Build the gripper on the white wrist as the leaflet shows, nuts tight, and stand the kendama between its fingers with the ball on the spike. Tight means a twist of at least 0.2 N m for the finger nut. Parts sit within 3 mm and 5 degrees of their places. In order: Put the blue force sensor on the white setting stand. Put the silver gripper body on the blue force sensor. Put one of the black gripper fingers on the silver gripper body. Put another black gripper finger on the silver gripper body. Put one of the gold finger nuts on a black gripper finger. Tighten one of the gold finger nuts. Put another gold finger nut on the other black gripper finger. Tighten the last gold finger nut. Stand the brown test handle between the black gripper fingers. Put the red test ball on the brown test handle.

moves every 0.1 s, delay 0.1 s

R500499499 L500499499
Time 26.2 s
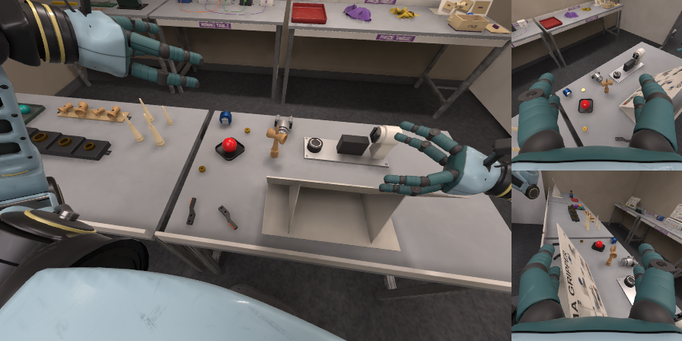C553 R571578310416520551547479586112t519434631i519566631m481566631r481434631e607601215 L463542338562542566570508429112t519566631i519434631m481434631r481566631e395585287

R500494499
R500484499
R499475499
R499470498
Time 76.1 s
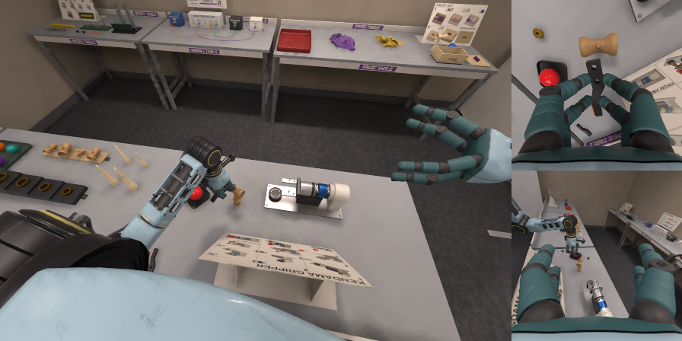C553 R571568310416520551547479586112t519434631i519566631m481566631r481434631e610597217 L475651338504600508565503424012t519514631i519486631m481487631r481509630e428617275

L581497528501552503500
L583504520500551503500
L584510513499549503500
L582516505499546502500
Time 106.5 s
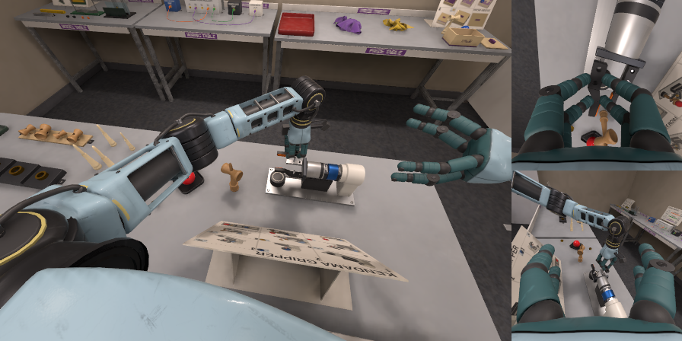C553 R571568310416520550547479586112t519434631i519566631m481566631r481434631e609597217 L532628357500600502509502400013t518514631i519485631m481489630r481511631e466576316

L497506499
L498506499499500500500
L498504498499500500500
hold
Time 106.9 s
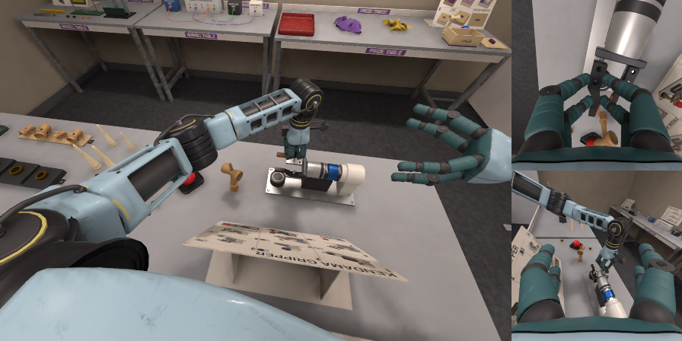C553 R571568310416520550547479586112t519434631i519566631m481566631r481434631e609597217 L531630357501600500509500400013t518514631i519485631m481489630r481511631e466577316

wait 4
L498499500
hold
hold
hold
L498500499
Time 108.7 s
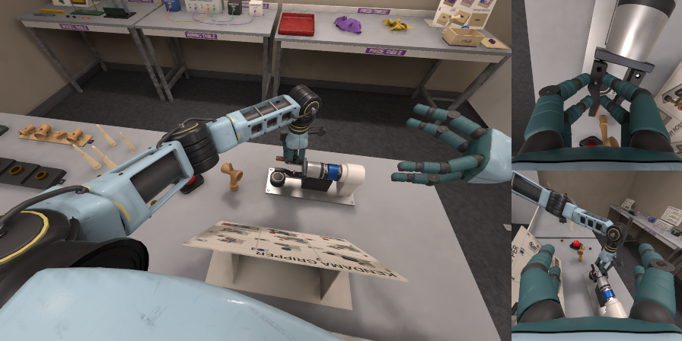C553 R571568310416520550547479586112t519434631i519566631m481566631r481434631e609597217 L531636357501600500509499400013t518514631i519485631m481489630r481511631e467579315

L498506499
hold
hold
hold
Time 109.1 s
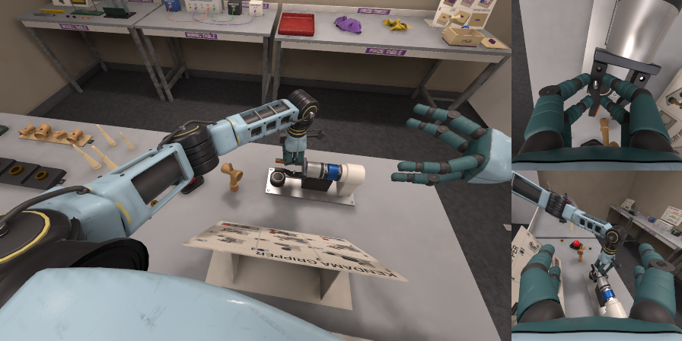C553 R571568310416520550547479586112t519434631i519566631m481566631r481434631e609597217 L531638357501600499507499400013t518514631i519485631m481489630r481511631e466579315

Lt500491497i500521491m500518491r500481491
Lt500497499i500507497m500506497r500493497
Lt500501500i500499500m500499500r500501500
Lt500503500i500497500m500497500r500503500
Lt500505500i500495500m500495500r500505500
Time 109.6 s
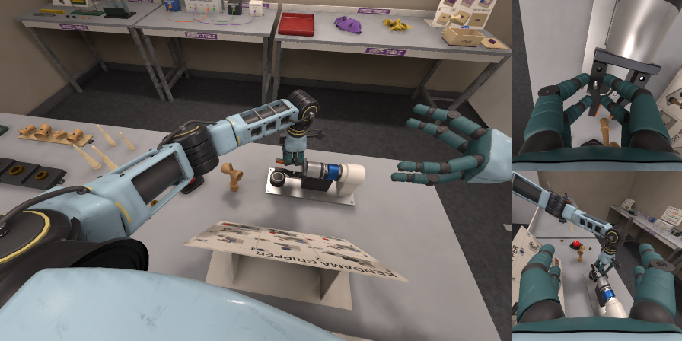C553 R571568310416520550547479586112t519434631i519566631m481566631r481434631e609597217 L531638357501600500507499400017t518516631i519483632m481486631r481513631e466579315

Lt500508500i500493500m500491500r500511500
Lt500505500i500496500r500509500
Lr500505500
Lm500498500
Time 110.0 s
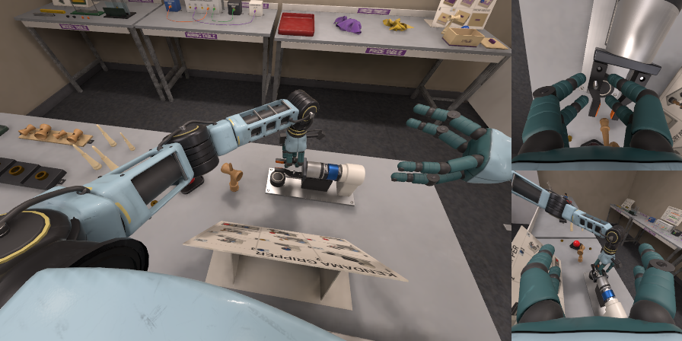C553 R571568310416520550547479586112t519434631i519566631m481566631r481434631e609597217 L531638357501600500507499400029t518522631i519477632m481478631r481522632e466579315

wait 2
L499490499
L499480499
L498469500
L495465500501499500500t500495500i500506499m500504500r500494499e497491505
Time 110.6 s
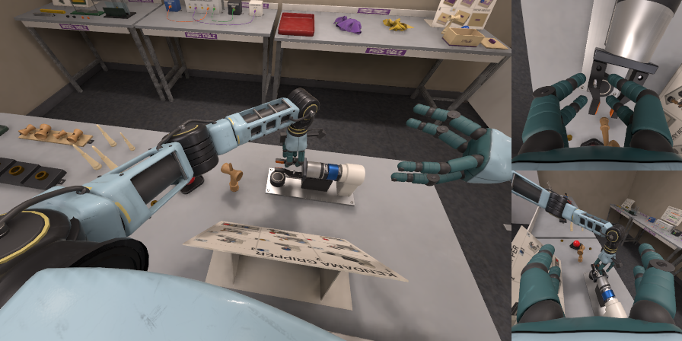C553 R571568310416520550547479586112t519434631i519566631m481566631r481434631e609597217 L531635357501600500507499400029t518522631i519477632m481478631r481522632e466578315

L483472503503496499500
L468482507505492497500t500495500i500506500r500494500
L452495513506488496500t500496500i500504500m500504500
L441505517507485495500t500498499i500503499r500497499
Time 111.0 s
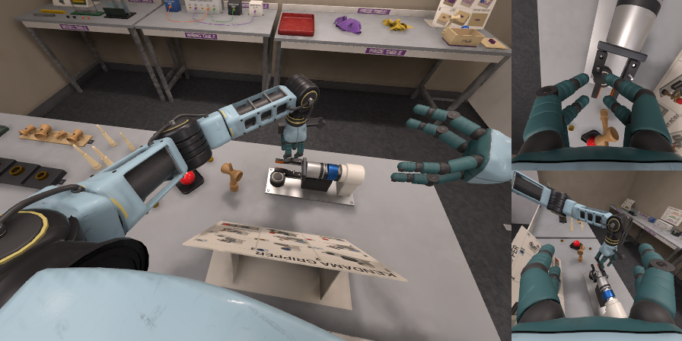C553 R570568310416520550547479586112t519434631i519566631m481566631r481434631e609597217 L526627359503600504512503401018t518517631i519483631m481481631r481517631e455579318

L435513521506483495500t500493498i500511496m500511497r500489496
L432520523506481496500t500498499i500504499m500503499r500496499
L431524524504481497500t500494498i500509497m500508497r500491497e449512489
L430527524502481498500t500503501i500495502m500497502r500505502
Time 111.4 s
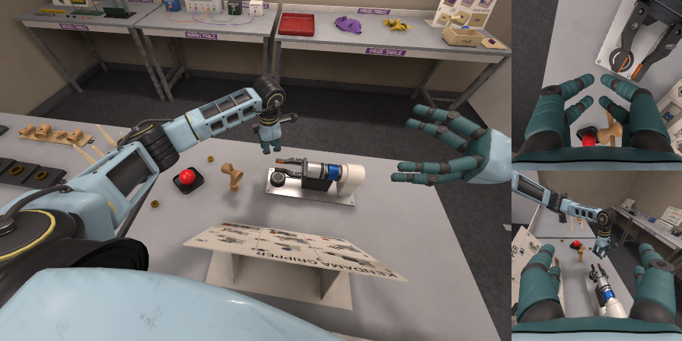C553 R571568310416520550547479586112t519434631i519566631m481566631r481434631e610597217 L506631366507599512531509405006t518512630i519490629m481488629r481510629e437582316

L430528523500481498500
L429528523499481499500
L428527521497480500500
L428527519495480501500
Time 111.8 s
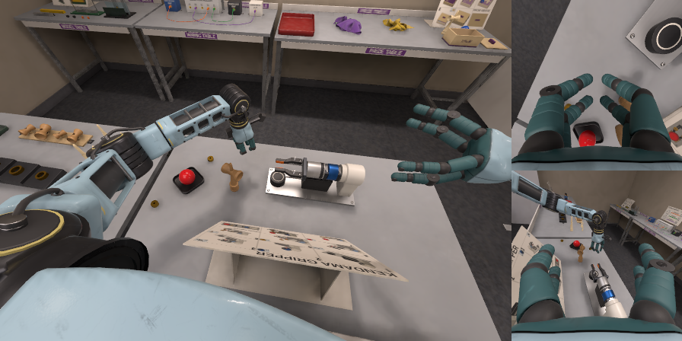C553 R571568310416520550547479586112t519434631i519566631m481566631r481434631e610597217 L484640374507599513550508414013t518515631i519486631m481486631r481514631e424584312

L431526516494481502500m500499500
L435524514492483503500
L442522512492485503500
L450519509492487503500
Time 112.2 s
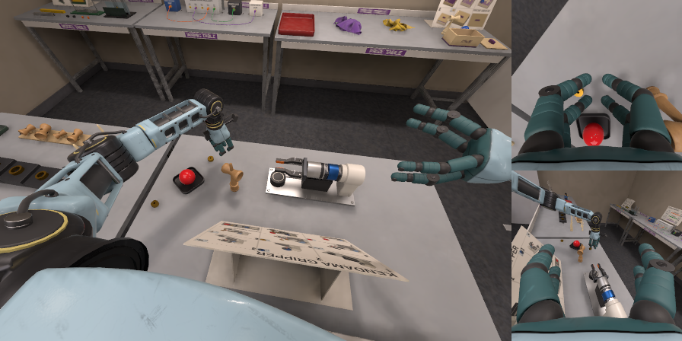C553 R571568310416520550547479586112t519434631i519566631m481566631r481434631e610597217 L462648379503600507567503425014t518515631i519485631m481485631r481515631e421583311

L466513505494491502500
hold
L493501500
hold
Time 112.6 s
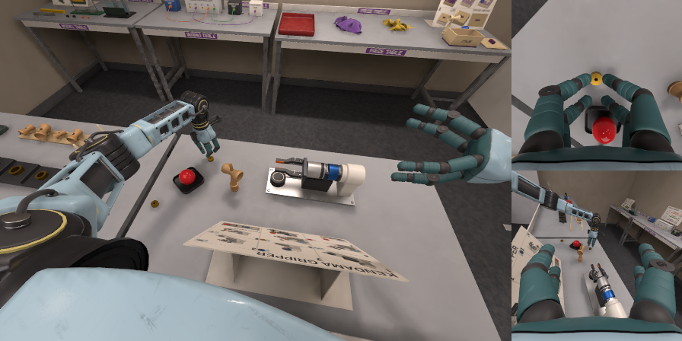C553 R571568310416520550547479586112t519434631i519566631m481566631r481434631e610597217 L451653381501600500574499432014t518515631i519485631m481485631r481515631e422583311

hold
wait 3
L501499499
L502499499
hold
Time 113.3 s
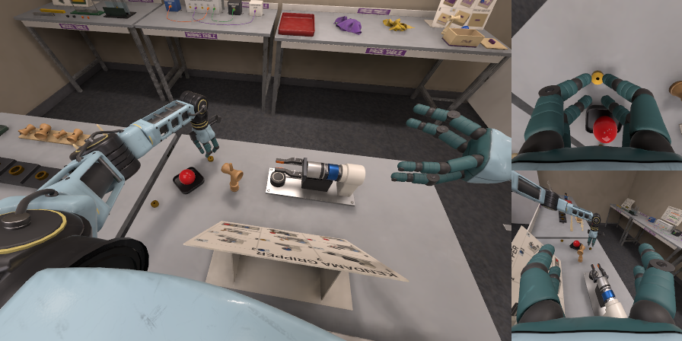C553 R571568310416520550547479586112t519434631i519566631m481566631r481434631e610597217 L451652381500600500574500432014t518515631i519485631m481485631r481515631e422583311

hold
hold
hold
L499513498
L499525497
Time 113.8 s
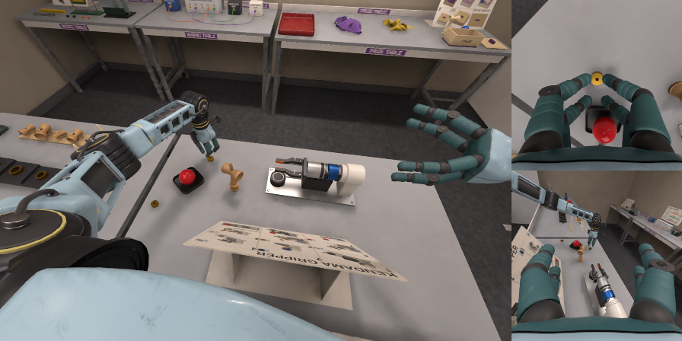C553 R571568310416520550547479586112t519434631i519566631m481566631r481434631e610597217 L452653381500600500574500432014t518515631i519485631m481485631r481515631e423583311

L499533496
L499531497
L500521498
hold
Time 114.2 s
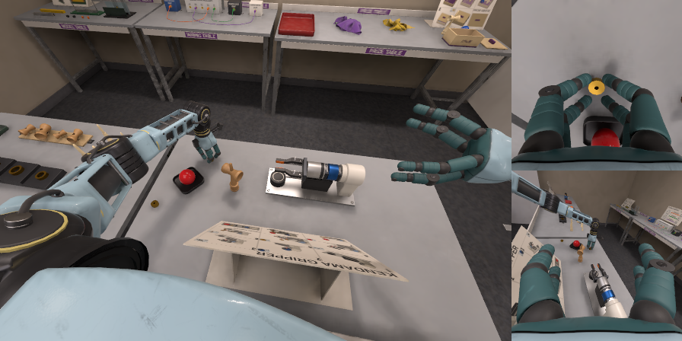C553 R571568310416520550547479586112t519434631i519566631m481566631r481434631e610597217 L451663381500600500574499432014t518515631i519485631m481485631r481515631e426586311

hold
L499500498500499501500
hold
L500500499t500496500i500505500m500505500r500495500
